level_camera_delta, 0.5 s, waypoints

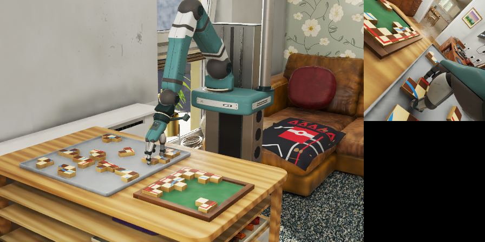R -99 587 1584, 0 100 0, -56 0 -83, 44, tips 15 7 124, 15 87 126, 7 44 74. Base. Camera 610, 0 27 96, 100 0 0

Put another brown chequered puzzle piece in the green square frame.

R500500500500500500478t501511500i501490500m500500497 B500500500
